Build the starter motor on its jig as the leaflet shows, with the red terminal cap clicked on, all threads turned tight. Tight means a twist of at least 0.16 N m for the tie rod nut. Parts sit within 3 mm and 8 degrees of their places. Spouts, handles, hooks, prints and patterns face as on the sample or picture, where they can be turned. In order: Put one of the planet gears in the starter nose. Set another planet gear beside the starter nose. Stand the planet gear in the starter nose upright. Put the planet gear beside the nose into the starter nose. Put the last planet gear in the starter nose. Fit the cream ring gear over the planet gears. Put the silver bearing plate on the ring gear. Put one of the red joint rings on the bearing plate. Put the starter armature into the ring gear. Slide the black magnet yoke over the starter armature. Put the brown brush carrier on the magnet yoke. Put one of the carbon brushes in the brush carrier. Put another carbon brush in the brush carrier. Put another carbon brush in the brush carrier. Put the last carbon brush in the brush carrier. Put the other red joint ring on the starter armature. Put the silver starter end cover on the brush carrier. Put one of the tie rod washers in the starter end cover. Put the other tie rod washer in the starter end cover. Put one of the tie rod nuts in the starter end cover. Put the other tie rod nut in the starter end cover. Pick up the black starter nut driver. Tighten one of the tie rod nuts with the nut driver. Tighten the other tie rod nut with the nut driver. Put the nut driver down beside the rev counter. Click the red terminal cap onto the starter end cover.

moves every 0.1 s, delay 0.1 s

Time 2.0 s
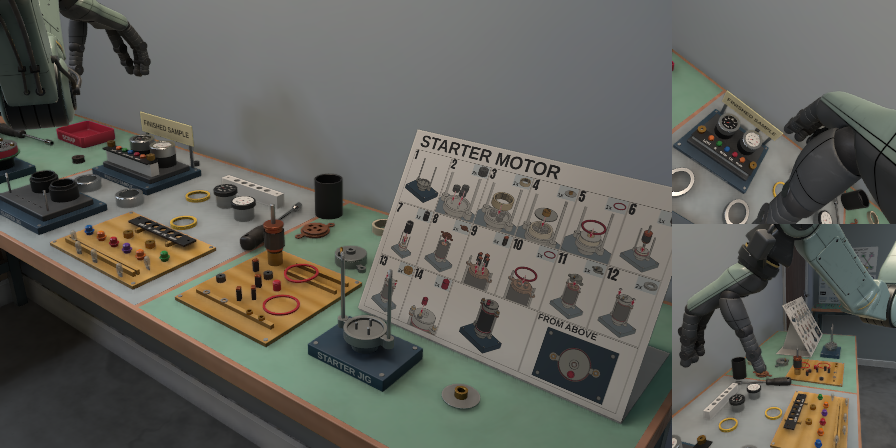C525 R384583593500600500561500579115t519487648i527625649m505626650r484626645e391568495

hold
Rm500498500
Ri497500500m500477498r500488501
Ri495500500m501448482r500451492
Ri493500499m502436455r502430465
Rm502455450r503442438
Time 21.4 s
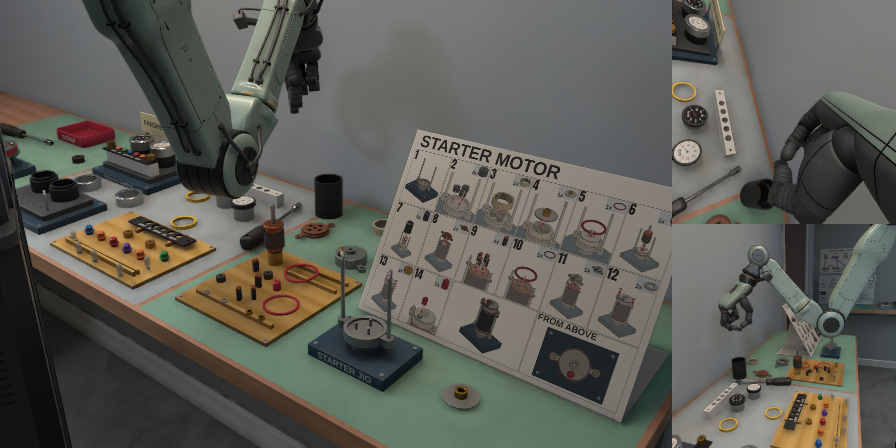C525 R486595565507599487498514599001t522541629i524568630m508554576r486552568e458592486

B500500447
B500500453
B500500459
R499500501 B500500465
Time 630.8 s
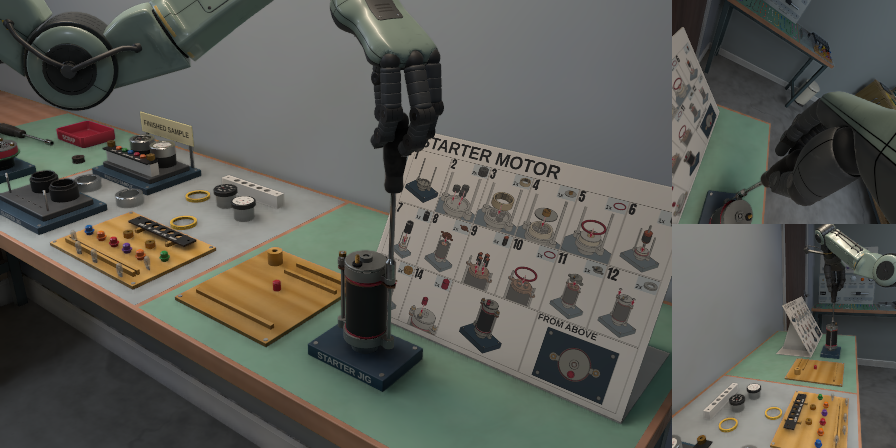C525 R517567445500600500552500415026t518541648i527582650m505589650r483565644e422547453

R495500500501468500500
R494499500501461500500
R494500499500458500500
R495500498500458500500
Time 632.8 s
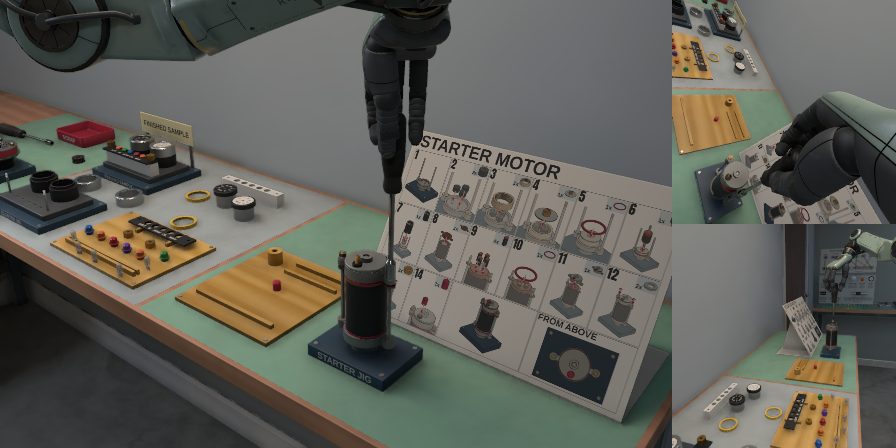C525 R513567439500600500499500600026t518541648i527582650m505589650r483565644e436529422

Ri500499500m500499500
Rt502513498i500495501m500493500
hold
Rt502515497i500495500m500492499
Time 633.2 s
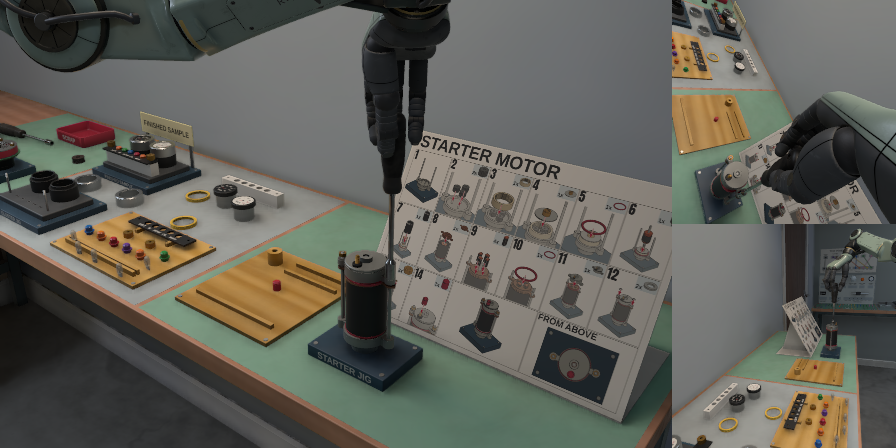C525 R513567439500600500500500600021t519544648i527580651m505588651r483565644e436529422

Rt502518495i501493499m500491498
Rt502521493i501492499
Rt502521493i500494499
Rt502521492i500498500
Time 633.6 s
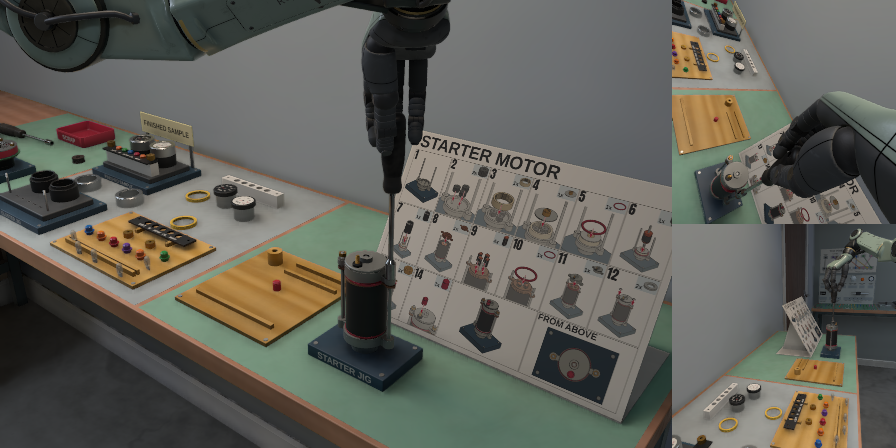C525 R513567439500600501500499600015t520549648i528576651m505590652r483565644e436529422

Rt501521492i499500500
hold
hold
R500500501499512500500
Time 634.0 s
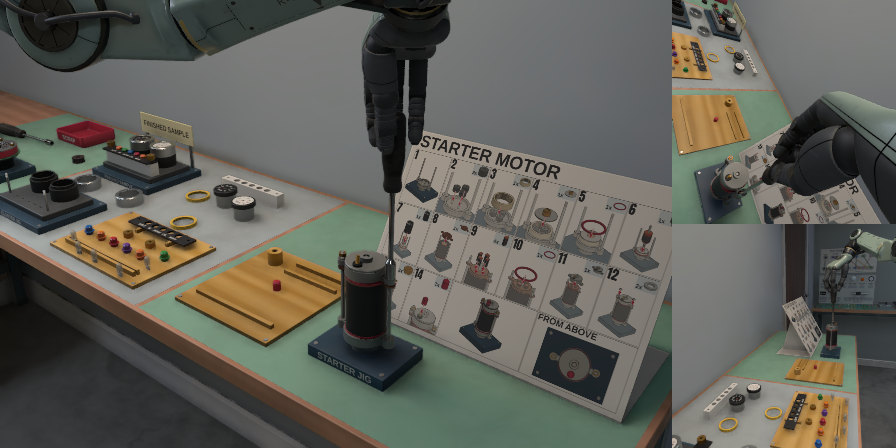C525 R513567439500600501500499600015t519551648i528578651m504592652r483565644e436529422

R499500503499524500500
R497500504500531500500
R498501504500535500500t502504498i500498500m500488498
R499501505500538500500t504505497i500498500
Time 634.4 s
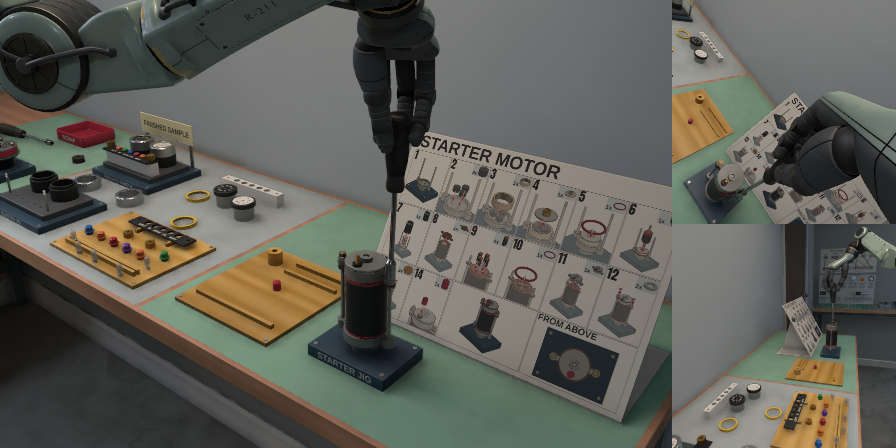C525 R512567440500600500535500594015t515551648i528576651m506594652r483566644e429539423

R500501506500540500500t505505497i500498500
R501501506499542500500t505508496m499490498r500499499
R502501505499539500500t504512495m500493498r501498499
R502501504500532500500t504516494i501500500r501496499
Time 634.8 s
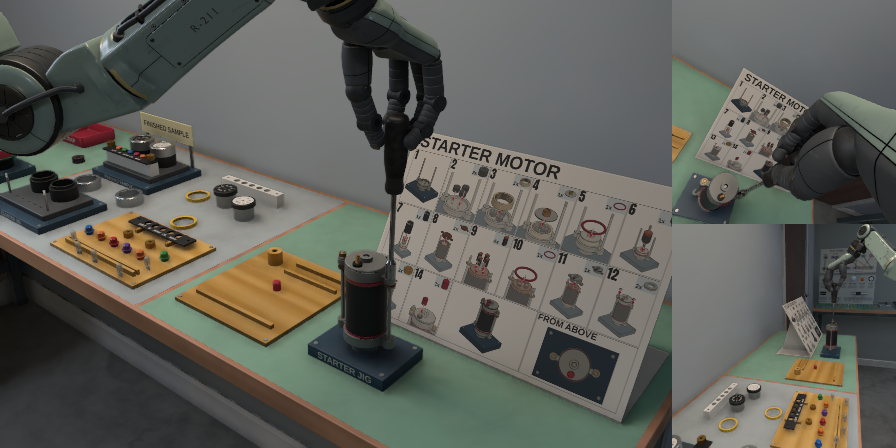C525 R512567443500600500586500552011t522551646i528573651m505587651r483567644e416554430

R501500502500521500500
hold
R501500500499502500500t498502501i500498500m500492498
Rt497502501i500496499m500491498
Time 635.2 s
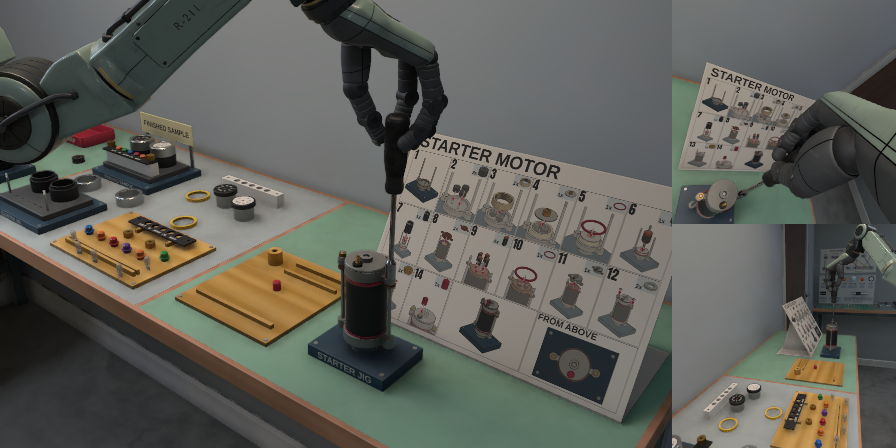C525 R513567443500600500594500535009t522552647i529573651m505588651r483567645e414556433

Ri500496499
R500501501500506500500t497507498i500496499m500491497
R501501501500514500500t497510496
R502501502500524500500t497512495i500499500m500491498
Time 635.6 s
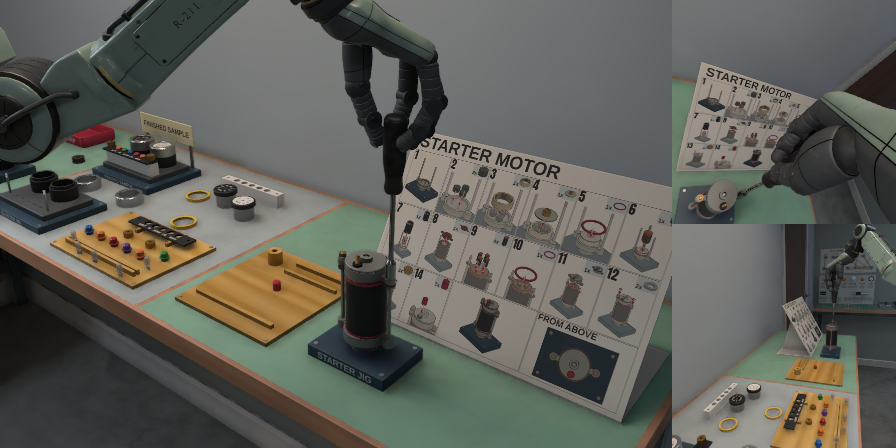C525 R513567444500600500596500528009t521550648i529569650m506586651r483566645e414557433

R503501503500533500500
R504501503499534500500t498507497
R503501502499527500500t501511495m500490497
R502501501499517500500t504514494m500490497
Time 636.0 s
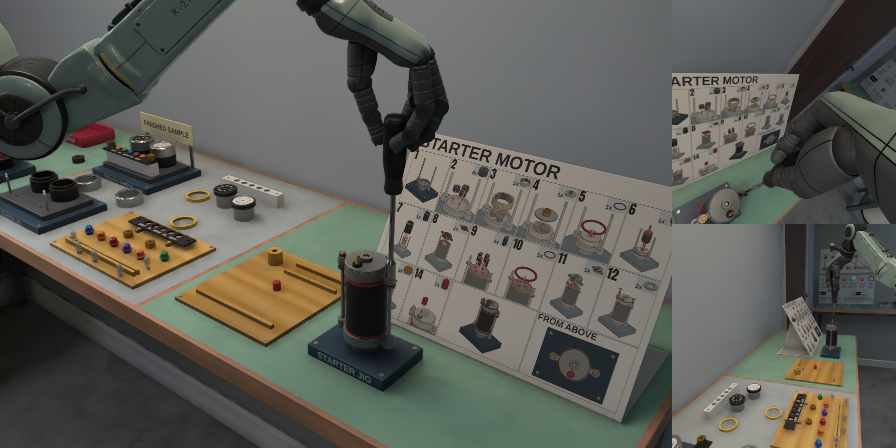C525 R514567445500600501599500484012t515546648i529568650m506586652r483568645e413558440

R501501499t506520492m499490497r501493497
Rt508524490m499490497
R500501499500501500500t509524490
hold
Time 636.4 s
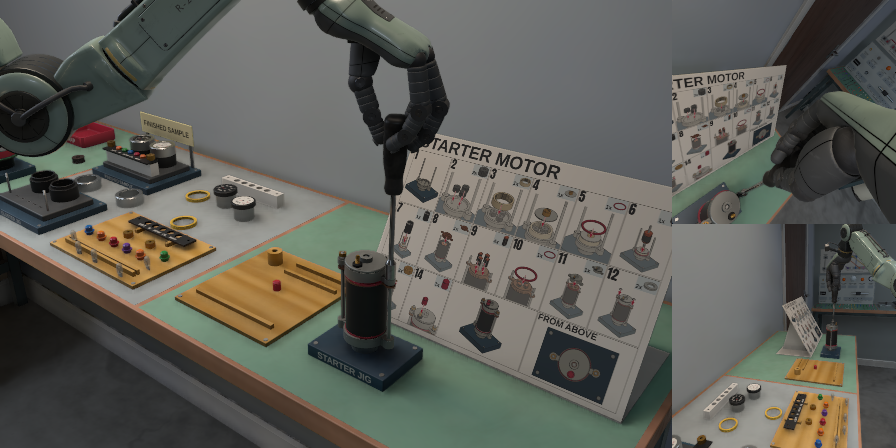C525 R514567445500600501597500475011t516547647i529568650m507587651r482567645e413558442

Rt503503500i499501500m499494498r500499500
Rt495491501i498505500m496505498r500501500
R500500500t491485501i498505500
Rt491487500i499505500m496505498
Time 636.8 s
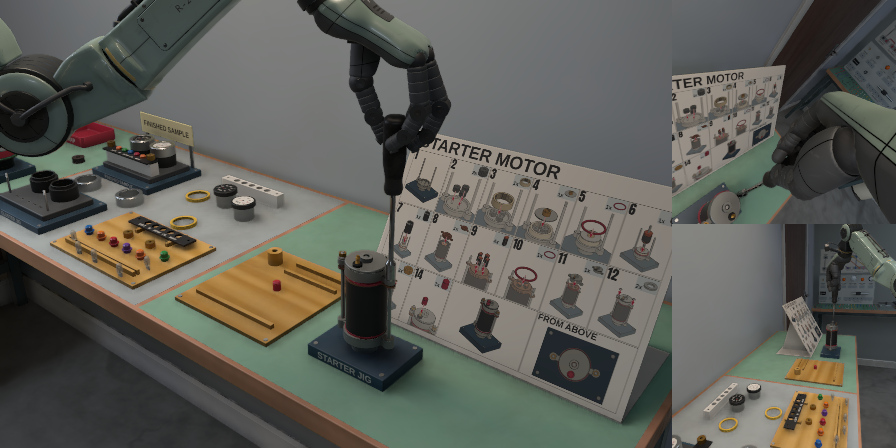C525 R514567445500600501597500475015t519546647i527571650m505589650r482568645e413558442

Rt495492500i499505500m500501500r500499500
Rt501503500i499505499m502499500
Rt503507500i500505500m503498501
Rt503507500i501505500
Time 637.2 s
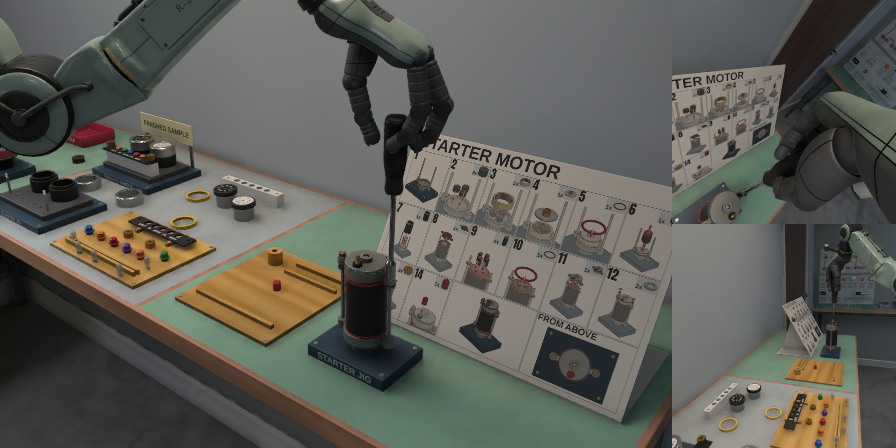C525 R514567445500600501597500474025t514540647i526578649m505591649r482567645e413558442

Rt502504500i502506500
Ri501505500
Rt501499501i500502501
hold
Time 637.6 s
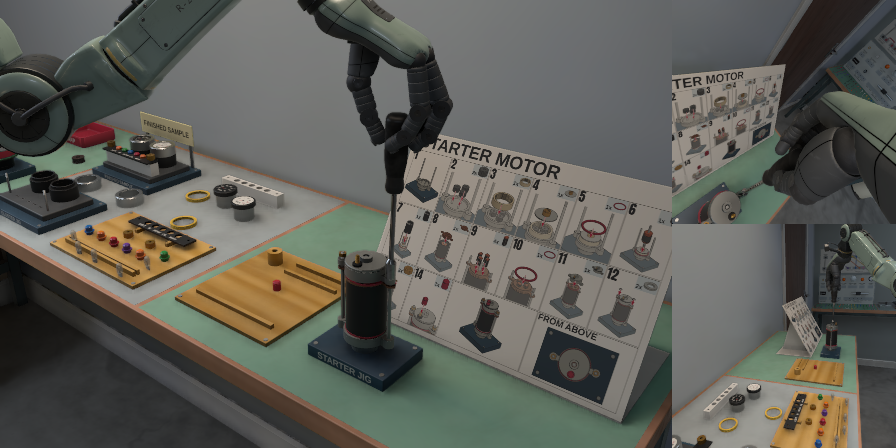C525 R514567445500600501597500474024t515544647i528583649m505590650r482567645e413558442

Ri500499500
Rt500499500
R500500500500497500500t500499500i500499500
R499500499500489500500
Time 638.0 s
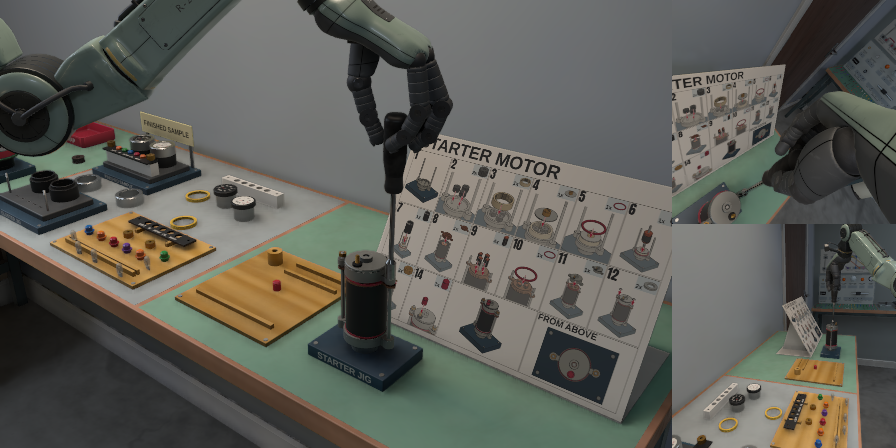C525 R514567445500600501597500475025t516543648i528583650m505590650r482567645e413558442

R497500498500479500500t500499500
R496500497500468500500
R496500496500461500500
R497499495501459500500
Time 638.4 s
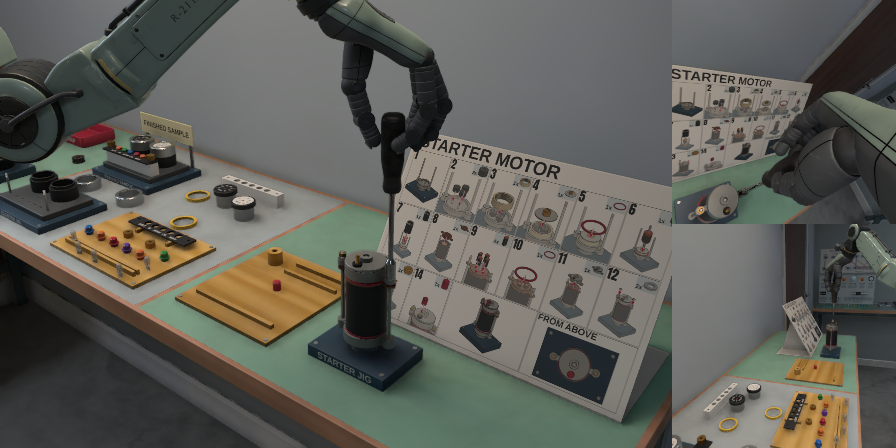C525 R513567444500600499598501520026t516541648i527582650m506590650r482567645e413557436

R498499495501458500500
R498500495501458500500
R499500495501459500500
R499499495501466500500
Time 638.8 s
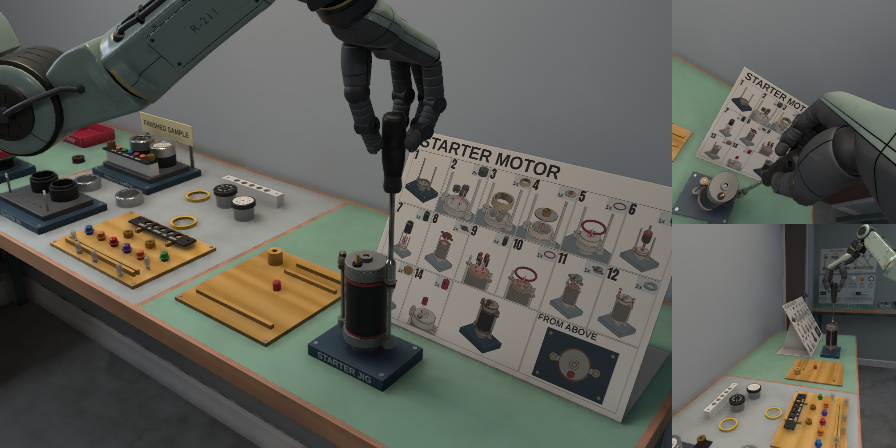C525 R512567442500600500573500569026t516541648i527582650m506590650r482567645e418553429

R500499496501474500500
R500499498500485501500
R500499499
R499499500500500500500
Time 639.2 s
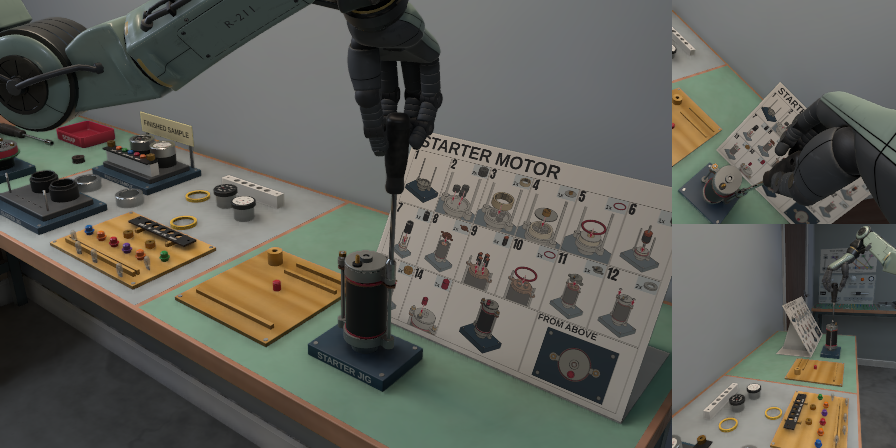C525 R512567441499600500546501589026t516541648i527582650m506590650r482567645e425544425

hold
R500500500
hold
Rt501506500i500497500m500495500
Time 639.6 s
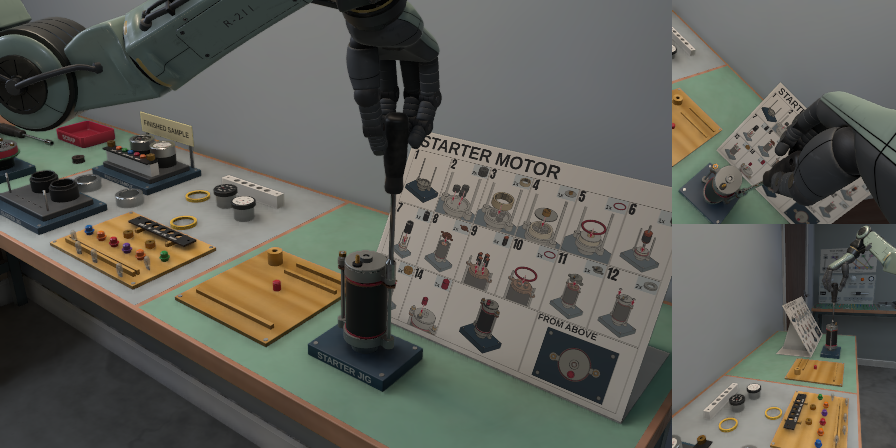C525 R512567441500600500547500588026t516541648i527582650m506590650r482567645e425545424

hold
Rt501507500i500497500m500495500
Rt502509498i500496500m499494499
Rt503513497i500496500m499493498
